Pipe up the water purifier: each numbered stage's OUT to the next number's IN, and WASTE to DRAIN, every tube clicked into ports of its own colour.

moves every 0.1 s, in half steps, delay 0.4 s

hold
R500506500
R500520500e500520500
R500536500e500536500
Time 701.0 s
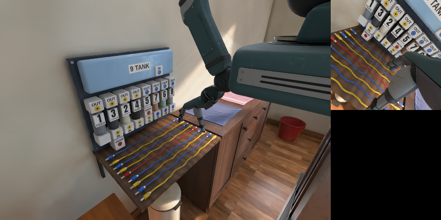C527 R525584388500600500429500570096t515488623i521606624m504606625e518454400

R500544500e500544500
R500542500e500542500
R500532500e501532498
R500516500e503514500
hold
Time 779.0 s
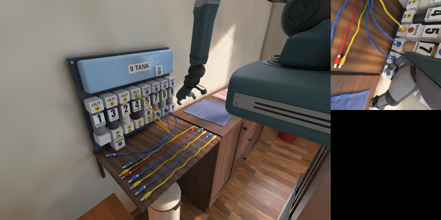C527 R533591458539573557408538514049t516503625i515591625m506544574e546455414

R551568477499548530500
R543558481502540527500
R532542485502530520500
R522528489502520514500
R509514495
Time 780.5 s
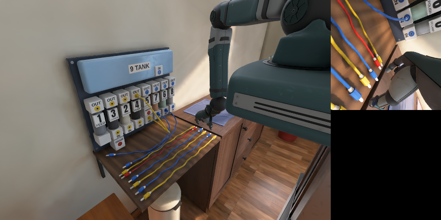C527 R554624444533592523431506572049t516503625i515591625m506544574e556485425

R482504516496498499500
R480500522497496500500
R479498524498496499500
R477498523500496500500
R477500523500496500500
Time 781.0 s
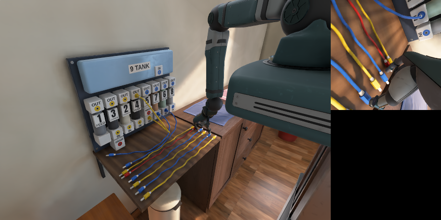C527 R551629444535593514429517569049t516503625i515591625m506544574e554486425

R477500523
R481500521498498499500
R487500513498498499500
hold
hold
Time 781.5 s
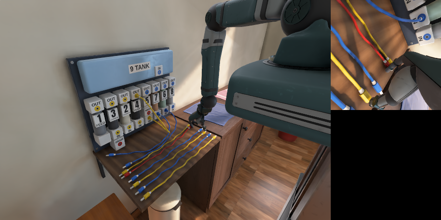C527 R546629450535593514427517566049t516503625i515591625m506544574e551486424

hold
R504482498502502501500t500504496i499492490
R509468495504502501500t501510489i500488483
R517470491509504502500t500511483i501489484
R526482487513504503500t500509486i501491491
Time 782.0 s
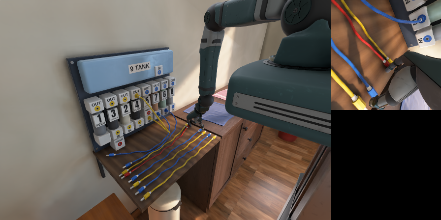C527 R544629452535593514427518565049t516503625i515591625m506544574e551485424

R527494488515506504500t500509491i501490497
R526504490512506504500t501510497i502489499
R524510489510506503500t502511499i501495500
R523512490512504502500t501507500i500498500
R520512491512504502500t500503498i501494497m500500499
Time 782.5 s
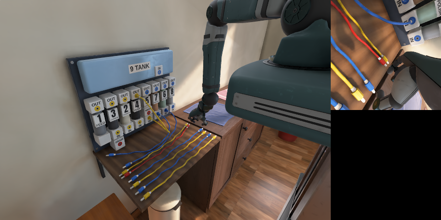C527 R549623450533592521428510569026t516518607i516573608m506544574e554482424

R516510492509504502500t499496500i500498500m499500500
R513508493506504502500t500500501m500500501
R511506496504502501500t500503499i500497499m500499500
Rt502516494i503486493m500500497
Rt500503498i500497499m500500499
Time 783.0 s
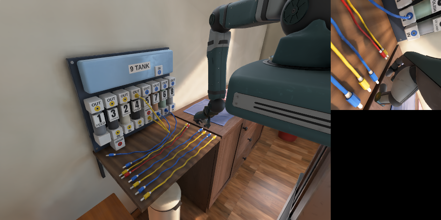C527 R554626448532591528431502573012t517527606i518564606m506544574e557488426

R500500500t500498502i499505503m500501501
Rm500500502
R498500499
R488504503499500502500
R475508508498498503500t500499500
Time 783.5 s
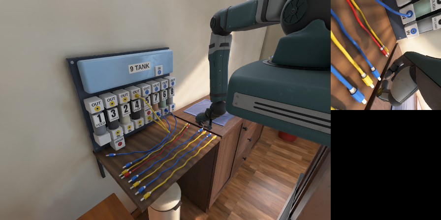C527 R555626447532590529432500573004t518533604i518560606m506543573e558490426

R471514510498498503500
R473520509498498503500
R482522503
R490520503499500502500
R492512507
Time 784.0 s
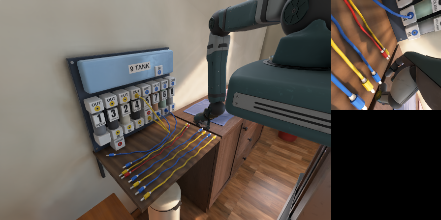C527 R551628448530591528431500573010t517529606i518565608m506543574e555491425

R491504508500498500500
R487502510
R487502510500498500500
R488506511500498500500
R490510510
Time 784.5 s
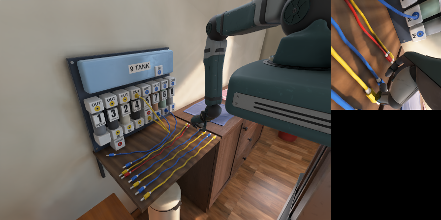C527 R548632450529592527431500572010t517529606i518565608m506543574e553494425

R492510507
R498506503
R499504502
R500502500
hold
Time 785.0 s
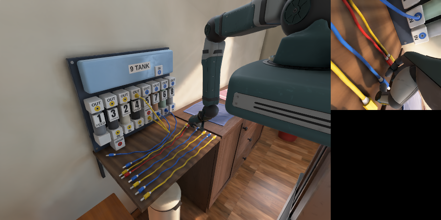C527 R545634452528592528430500571010t517529606i518565608m506543574e552496424

hold
Rt500505500i500495500
hold
Rt500502500i500495500
Rt500497500i501495500
Rt500498499i500499499
Rt500502498i500498498m500500499
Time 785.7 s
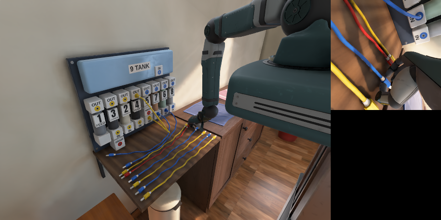C527 R545635453528592528430500571007t517531606i518563608m506543574e552497424

Rt501505498i501496497m500500497
Rt501506498i501495498
Ri501495498m500500497
Ri501494498m500500497
R500500500504496498500t500504499m500500497
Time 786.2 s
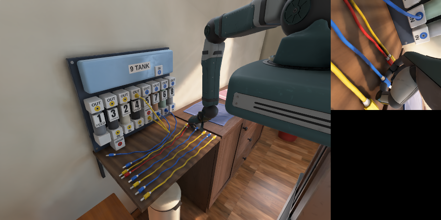C527 R545635453528592528430500571005t517531605i518559607m506543573e552497424

R500500500509490495500m500500497
R500500497517482488500m500500497
R500500497527474483500
R498500499533470478500m500500497
R500502500537470476500
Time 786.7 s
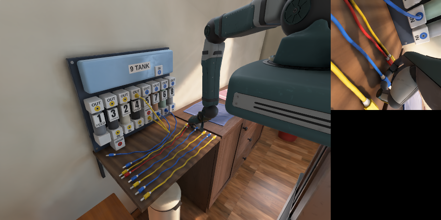C527 R545635453528591530428499570003t518533606i519559608m506543569e552497424

R500502500534474476500
R500500497530478478500m500501498
R498500499522484485500
R500502500512492492500
R500500500504498498500
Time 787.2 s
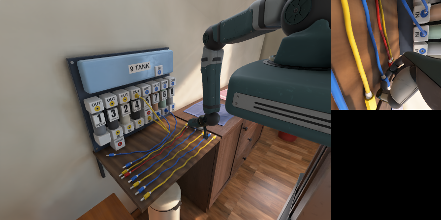C527 R545634454533573560413498550003t518533606i519559608m506543564e550507422

hold
hold
hold
hold
Rt500512494i502487492m500500502
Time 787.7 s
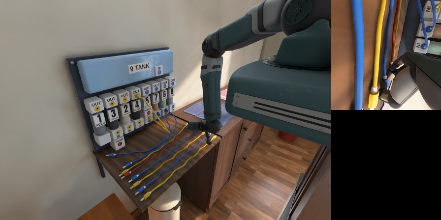C527 R545633454533561572409500542003t518533606i519559608m506544563e550511421

R500498500t502521487i505479484
R500488500t503528480i507474477m500500501
R499474502498498496500
R495460503496494489500t503529479i507472477m500501499
R493450505495488481500
R488450508491480470500m500500499
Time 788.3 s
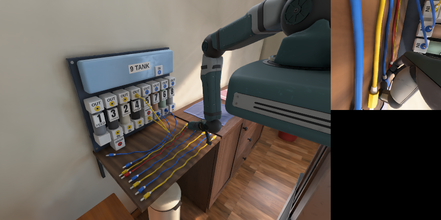C527 R545632454533562572409500542003t518533606i518559608m506544564e550510421

R484454510487472462500
R479456514487468459500
R475456518486466460500
R470452525484466462500
R468452531486464463500
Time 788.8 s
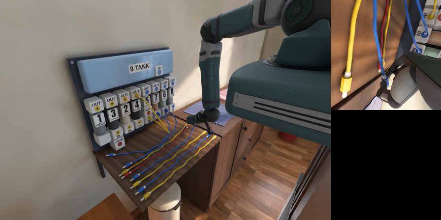C527 R542621455535559573406522527003t519534607i518559608m506545563e547492423

R465460534486464466500
R466468537486462466500
R462482539483460466500
R458494540484460469500
R456506536487462474500
